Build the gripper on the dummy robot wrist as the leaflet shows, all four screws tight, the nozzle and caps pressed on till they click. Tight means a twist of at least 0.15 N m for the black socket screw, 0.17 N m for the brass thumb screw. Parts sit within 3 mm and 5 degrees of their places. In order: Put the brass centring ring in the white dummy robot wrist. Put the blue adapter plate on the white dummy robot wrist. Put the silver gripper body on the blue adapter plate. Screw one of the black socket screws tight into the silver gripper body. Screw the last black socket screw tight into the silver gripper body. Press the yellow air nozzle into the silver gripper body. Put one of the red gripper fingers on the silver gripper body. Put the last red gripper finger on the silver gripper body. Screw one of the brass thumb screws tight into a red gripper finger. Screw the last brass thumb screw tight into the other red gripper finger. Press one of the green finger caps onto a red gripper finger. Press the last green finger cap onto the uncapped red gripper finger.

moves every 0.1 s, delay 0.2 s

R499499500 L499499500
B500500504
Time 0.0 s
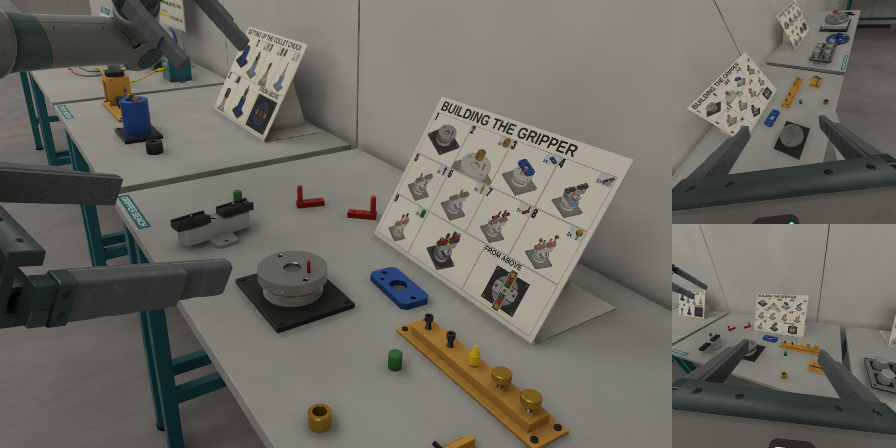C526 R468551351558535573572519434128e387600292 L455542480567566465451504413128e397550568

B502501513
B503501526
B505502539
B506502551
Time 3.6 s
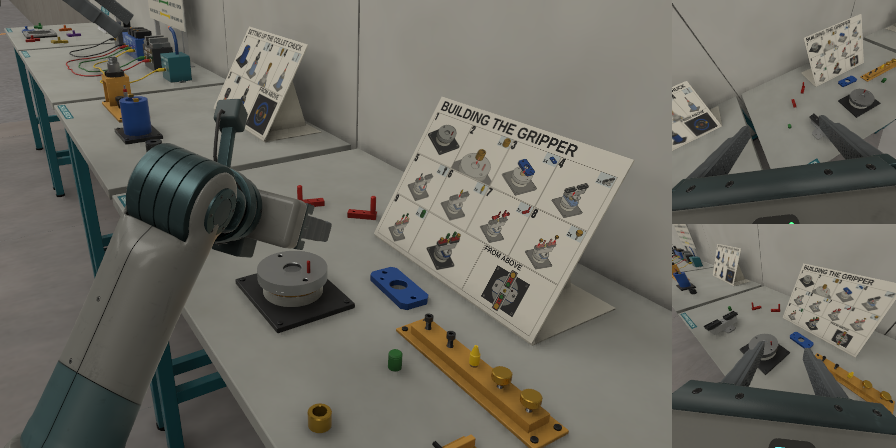C526 R487585416529550581592509461072e427615329 L398542556574566514515504401128e297550588

R500561439490516500500
R501563443490516501500
R503563451491514501500
R506560462493511501500
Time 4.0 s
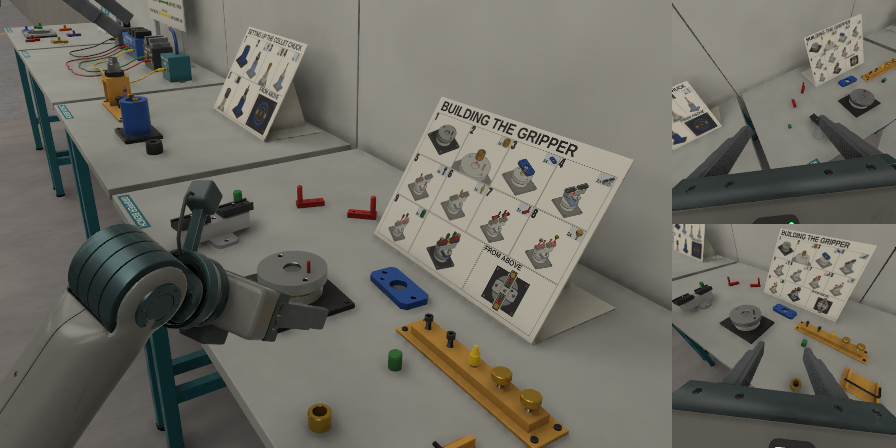C526 R487603397542557570584504446072e406621322 L398542556574566514515504401128e297551588

R507549477e469512511
R507536490497504500500
R505520498
hold
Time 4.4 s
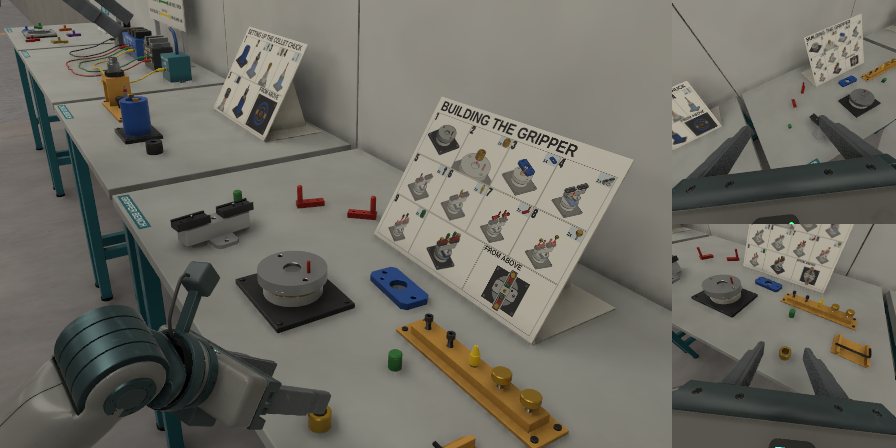C526 R489621386549562561578501437072e389625323 L398542556574566514515504401128e297551588

R500503500
hold
hold
hold
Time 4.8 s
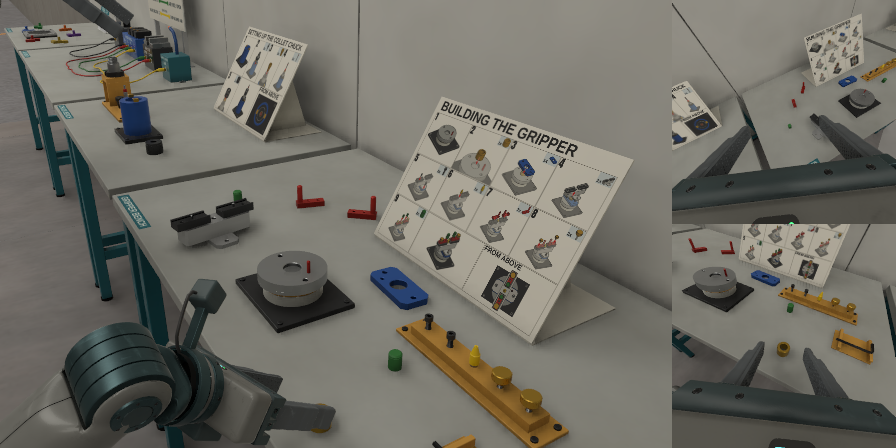C526 R490624386550563560577500436072e387627326 L398542556574566514515504401128e297551588

hold
hold
hold
R499498499
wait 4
R502503501
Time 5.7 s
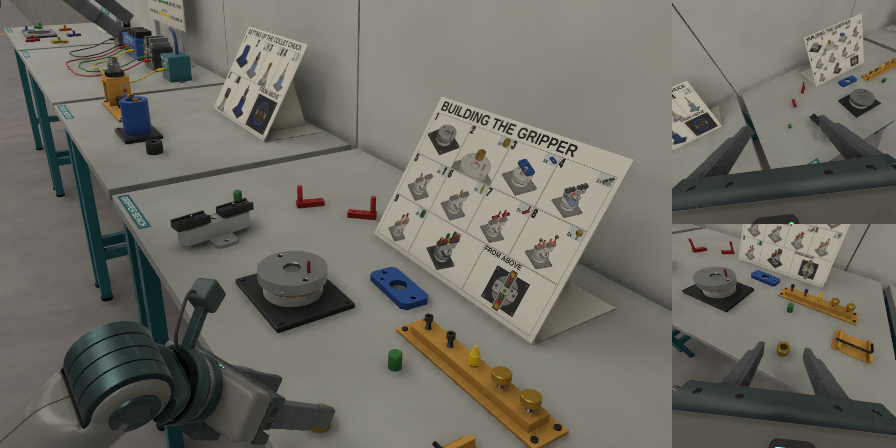C526 R490624386550563560577500436072e387627325 L398542556574566514515504401128e297551588

R504506504500500500482
R508513509
R512519513
R514523516
R514523515
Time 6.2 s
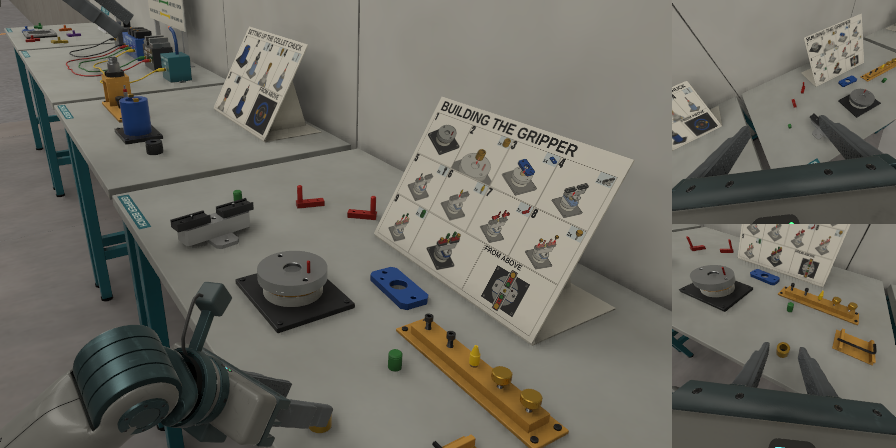C526 R491627387550563560577500436054e388627326 L398542556574566514515504401128e297551588

R510519513
R507513509
hold
R501503502
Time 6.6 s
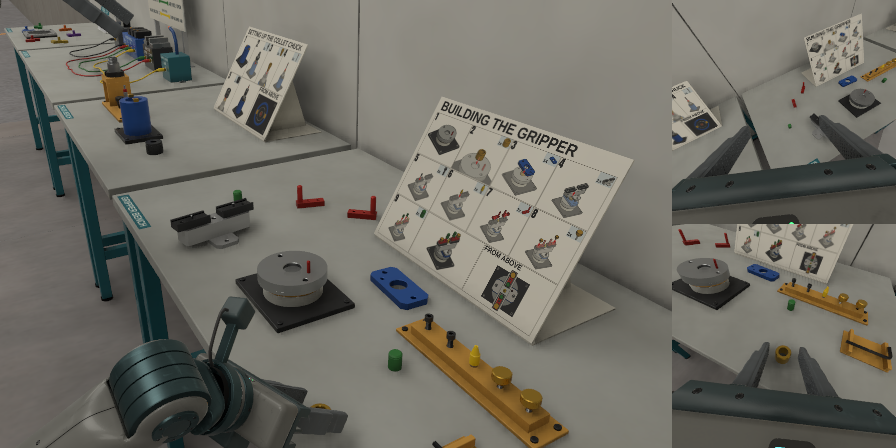C526 R496634392550563560577500436054e389630331 L398542556574566514515504401128e297551588

hold
R500500499500500500460
R500500499500500500460
R500499499500500500461
